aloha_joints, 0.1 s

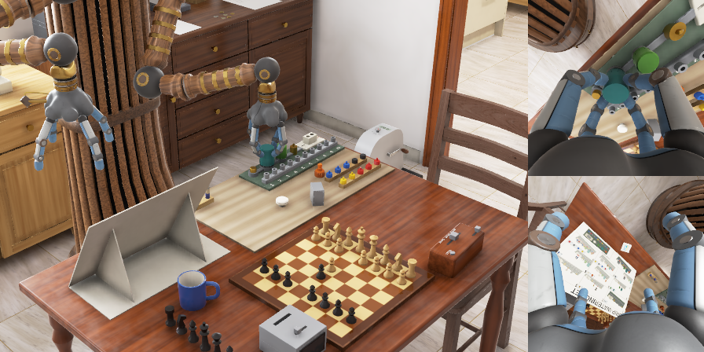R joints 96 78 -90 129 81 -97 -58, 450 -498 1089, 0 0 -100, 0 100 0, 195, tips 0 -110 179, 109 0 179, 0 109 179, -109 0 179. L joints -87 34 106 120 -33 -107 -118, 489 197 842, 0 -1 -100, -8 100 -1, 43, tips 0 31 178, 31 -1 179, 0 -31 179, -31 1 178. Torso joints 442. Base. Camera 2088 -1454 2042, -61 62 -49, 72 70 -1
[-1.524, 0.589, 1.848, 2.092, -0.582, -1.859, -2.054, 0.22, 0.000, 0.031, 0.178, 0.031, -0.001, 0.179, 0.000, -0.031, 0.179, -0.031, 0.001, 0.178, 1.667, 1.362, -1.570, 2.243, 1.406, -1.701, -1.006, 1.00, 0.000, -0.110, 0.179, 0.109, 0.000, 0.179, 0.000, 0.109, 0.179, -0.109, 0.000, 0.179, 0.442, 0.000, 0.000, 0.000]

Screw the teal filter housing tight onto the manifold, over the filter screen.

[-1.516, 0.600, 1.846, 2.094, -0.594, -1.856, -2.038, 0.23, 0.000, 0.032, 0.178, 0.032, -0.001, 0.179, 0.000, -0.032, 0.178, -0.031, 0.001, 0.178, 1.667, 1.362, -1.569, 2.243, 1.407, -1.702, -1.005, 1.00, 0.000, -0.110, 0.179, 0.109, 0.000, 0.179, 0.000, 0.109, 0.179, -0.109, 0.000, 0.179, 0.442, 0.000, 0.000, 0.000]
